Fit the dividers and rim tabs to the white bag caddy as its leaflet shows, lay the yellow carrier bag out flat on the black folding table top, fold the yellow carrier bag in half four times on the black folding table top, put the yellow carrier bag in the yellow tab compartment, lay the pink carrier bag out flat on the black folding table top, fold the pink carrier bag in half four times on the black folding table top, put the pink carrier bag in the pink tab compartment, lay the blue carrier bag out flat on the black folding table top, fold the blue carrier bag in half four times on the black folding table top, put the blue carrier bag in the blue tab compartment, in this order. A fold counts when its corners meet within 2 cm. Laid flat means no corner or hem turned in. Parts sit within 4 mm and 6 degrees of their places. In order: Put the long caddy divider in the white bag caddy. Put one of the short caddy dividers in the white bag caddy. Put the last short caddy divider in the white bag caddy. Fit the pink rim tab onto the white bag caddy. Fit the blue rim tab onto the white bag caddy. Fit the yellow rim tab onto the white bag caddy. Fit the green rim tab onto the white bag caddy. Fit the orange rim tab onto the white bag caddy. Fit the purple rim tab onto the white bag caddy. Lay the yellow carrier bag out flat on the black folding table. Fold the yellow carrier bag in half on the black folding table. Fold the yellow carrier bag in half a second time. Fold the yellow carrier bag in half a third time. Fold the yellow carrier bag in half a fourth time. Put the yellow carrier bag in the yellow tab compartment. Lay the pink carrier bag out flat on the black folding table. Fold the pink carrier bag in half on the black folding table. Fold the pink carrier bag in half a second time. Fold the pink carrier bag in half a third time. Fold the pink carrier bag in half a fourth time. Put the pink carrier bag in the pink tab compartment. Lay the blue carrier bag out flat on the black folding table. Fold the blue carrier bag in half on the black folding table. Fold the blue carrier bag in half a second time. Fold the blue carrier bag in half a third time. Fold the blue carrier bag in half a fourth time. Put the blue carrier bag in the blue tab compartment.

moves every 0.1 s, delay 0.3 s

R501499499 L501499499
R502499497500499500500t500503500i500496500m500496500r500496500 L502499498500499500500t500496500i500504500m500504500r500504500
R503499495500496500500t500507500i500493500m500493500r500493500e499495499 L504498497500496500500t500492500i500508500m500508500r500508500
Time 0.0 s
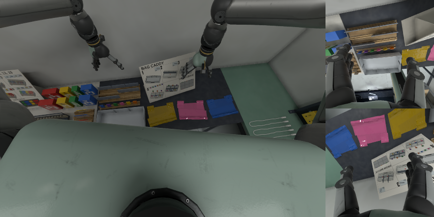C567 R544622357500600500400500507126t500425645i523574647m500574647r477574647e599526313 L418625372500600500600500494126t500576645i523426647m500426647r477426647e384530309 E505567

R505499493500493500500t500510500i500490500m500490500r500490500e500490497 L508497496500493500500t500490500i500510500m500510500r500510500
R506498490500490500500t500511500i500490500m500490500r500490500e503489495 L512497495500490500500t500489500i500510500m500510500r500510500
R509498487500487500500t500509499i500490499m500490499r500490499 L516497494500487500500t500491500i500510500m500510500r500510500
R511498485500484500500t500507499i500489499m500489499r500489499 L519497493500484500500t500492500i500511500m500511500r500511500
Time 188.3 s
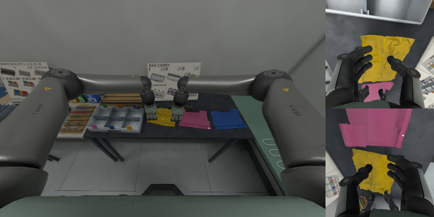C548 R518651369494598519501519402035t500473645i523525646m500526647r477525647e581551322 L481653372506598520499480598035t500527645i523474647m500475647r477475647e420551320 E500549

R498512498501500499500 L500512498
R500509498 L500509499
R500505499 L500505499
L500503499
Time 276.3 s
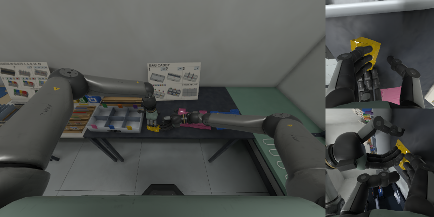C548 R492645353402520498520598500020t500527611i523565647m500565647r477565647e605582305 L483661363506599509517490598035t500527645i523475647m500475647r477474647e424551321 E500549

R521495499 L500499498
R520491499 L499490499i500499500
R521487499 L499481498501500499500r500499500
R522483499 L499481494503501500500
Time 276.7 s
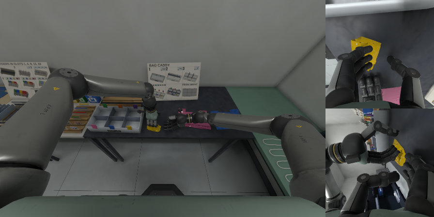C548 R500645353402520498520598500020t500527611i523565647m500565647r477565647e609580302 L483661363506599509517490598035t500527645i523475647m500475647r477475647e424551321 E500549

R522482498 L498487489505502501500
R513488499 L498492483506503502500
L498494480506503502500
L498498486504502501500
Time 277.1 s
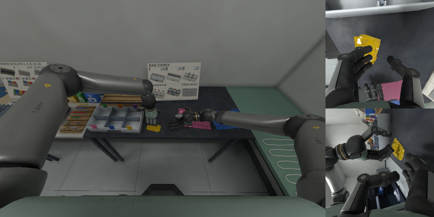C548 R510639353402520498520598500020t500527611i523565647m500565647r477565647e616576298 L483654361506599512518487597035t500527645i523474647m500475647r477474647e421547320 E500549

hold
hold
hold
L500499499
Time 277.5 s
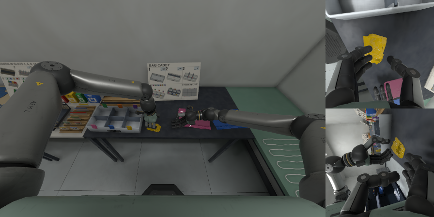C548 R512637353402520498520598500020t500527611i523565647m500565647r477565647e618574297 L482652355505598519522481596035t500527645i523474647m500475647r477474647e418545320 E500549

hold
hold
L500499500
hold
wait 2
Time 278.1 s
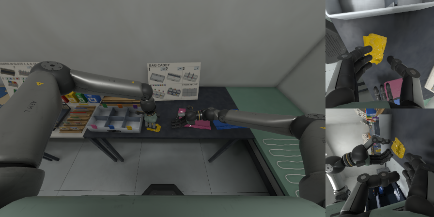C548 R512637353402520498520598500020t500527611i523565647m500565647r477565647e618574297 L483653355505598519522481596035t500527645i523474647m500475647r477474647e418545320 E500549

L496504499500499500500
L493508499500498500500
L493509499500498500500
L495508499500498500500
L497507500500500500500
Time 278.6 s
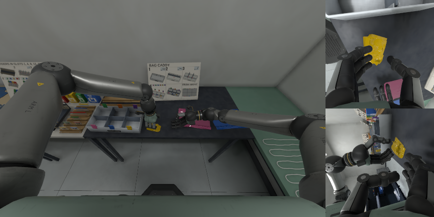C548 R512637353402520498520598500020t500527611i523565647m500565647r477565647e618574297 L482654355504598519521481596035t500527645i523474647m500475647r477474647e418546320 E500549

L500506501500502500500
L501507502500503500500
L502507502500504500500
L502505503500505500500
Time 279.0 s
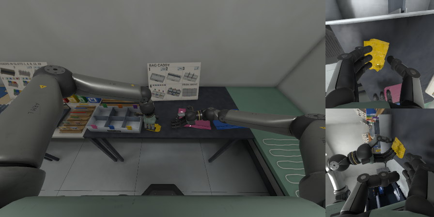C548 R512637353402520498520598500020t500527611i523565647m500565647r477565647e618574297 L480657356504598519520481596035t500527645i523474647m500475647r477474647e417548319 E500549

L501504503501504500500
L500502501501503500500
hold
L499495500500499500500
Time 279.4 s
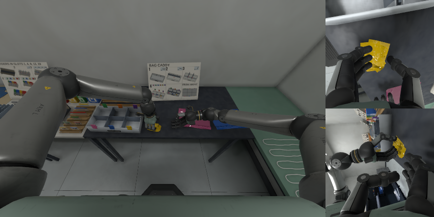C548 R512637353402520498520598500020t500527611i523565647m500565647r477565647e618574297 L481660357505598518526481595035t500527645i523474647m500475647r477475646e419550320 E500549

L499489500500496500500
L500485500500494499500e501491500
L499485500500492500500
L499490501500488500500
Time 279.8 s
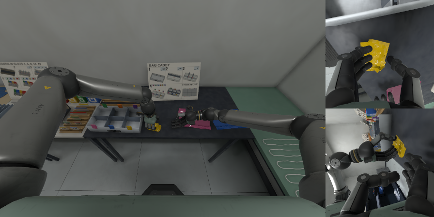C548 R512637353402520498520598500020t500527611i523565647m500565647r477565647e618574297 L481660358505598518527481594035t500527645i523474647m500475647r477475646e419549320 E500549

L500496501500484500500
L499499501500483500500
L499499501500482500500
L499499502501482500500
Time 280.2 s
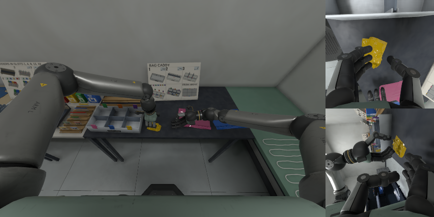C548 R512637353402520498520598500020t500527611i523565647m500565647r477565647e618574297 L481654358503598519512481598035t500527645i523474647m500475647r477474646e419546320 E500549

L499499502501483500500
L499499502500483500500
L499499503500482500500
L499499503500482500500
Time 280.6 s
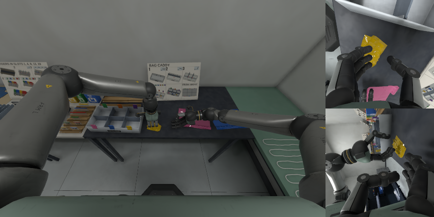C548 R512637353402520498520598500020t500527611i523565647m500565647r477565647e618574297 L481654359498598519485481597035t500527645i523474647m500475647r477474646e422548321 E500549

L499499502500484500500
L500499501500490500500
L499499500
hold
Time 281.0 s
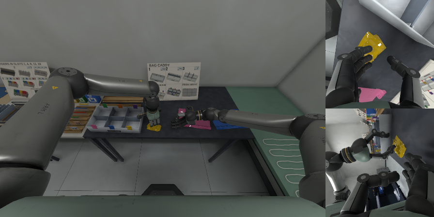C548 R512637353402520498520598500020t500527611i523565647m500565647r477565647e618574297 L481654361493598518463481591035t500527645i523474647m500475647r477474646e425551321 E500549

hold
hold
L499504499
L499508499500499500500
L499509499500498500500
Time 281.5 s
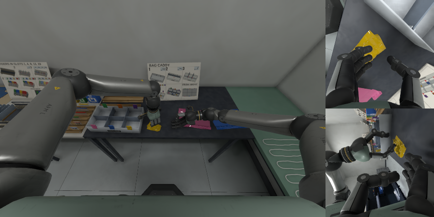C548 R512637353402520498520598500020t500527611i523565647m500565647r477565647e618574297 L481654361492598517455481587035t500527645i523474647m500475647r477474646e426551322 E500549

L499509499
L498510498500499500500
L498509498500498500500
L499505498
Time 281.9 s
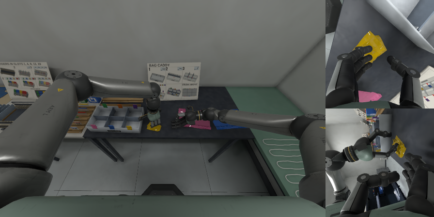C548 R512637353402520498520598500020t500527611i523565647m500565647r477565647e618574297 L481658361491598517454481587035t500527645i523474647m500475647r477474646e427553322 E500549

hold
hold
hold
hold
hold
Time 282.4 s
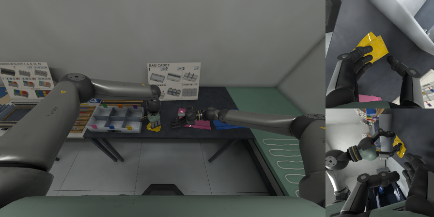C548 R512637353402520498520598500020t500527611i523565647m500565647r477565647e618574297 L481660361491598516452481586034t500527645i523475646m500476646r477475646e428555322 E500549

Lm500498500
hold
Lm500498501
L499500498500503500500m500498501
L500500497500507500500
L501500496501512500500m500498501
L501500495501516500500
L501501494500518500500i500498500m500497501
L502500494500518500500r500500501
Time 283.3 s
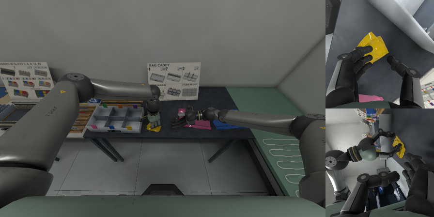C548 R512637353402520498520598500020t500527611i523565647m500565647r477565647e618574297 L481660361492598517456481588034t500527645i523475647m500475646r477475646e427555322 E500549

L502500494500519500500
L502501494500519500500
L502501494500518500500i500500501
L502501494500518500500r500499500
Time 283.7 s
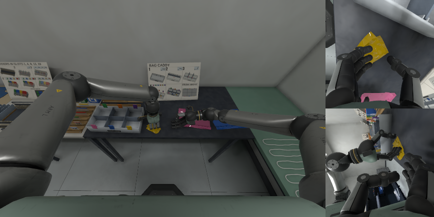C548 R512637353402520498520598500020t500527611i523565647m500565647r477565647e618574297 L482660359496598519480481596034t500527645i523474646m500475647r477475647e425554321 E500549

L502501494500518499500r500498500
L502501493500518499500m500497501
L501501493500518500500i500499500
L501501493500518500500i500499500
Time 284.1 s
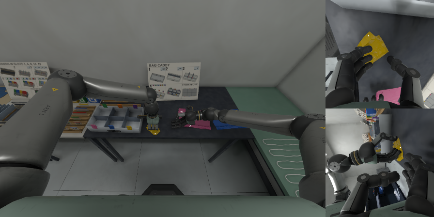C548 R512637353402520498520598500020t500527611i523565647m500565647r477565647e618574297 L484660357501598519507481598034t500527645i523474647m500475647r477476647e423552321 E500549

L501501493500519499500
L500501493500519500500r500498500
L499501493501518500500i500499500
L500501492501518499500m500496501
